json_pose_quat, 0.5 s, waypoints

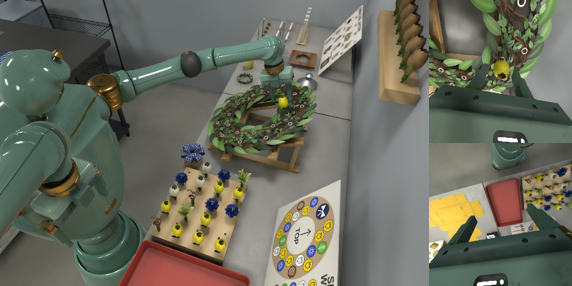R 307 -165 432, 0 0 -100, 0 100 0, 110. L 597 561 260, 35 -1 -94, 94 0 35, 52. Base. Camera 662 -338 971, -24 62 -75, 94 35 -1
{"right": {"position": [0.307, -0.165, 0.432], "rotation": [0.001, 0.000, -1.000, 0.000], "gripper": 0.110}, "left": {"position": [0.597, 0.561, 0.260], "rotation": [0.128, 0.695, 0.697, 0.121], "gripper": 0.052}, "base": [0.000, 0.000, 0.000]}

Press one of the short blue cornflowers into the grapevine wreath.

{"right": {"position": [0.307, -0.165, 0.431]}, "left": {"position": [0.565, 0.506, 0.312], "rotation": [0.128, 0.692, 0.700, 0.121]}}
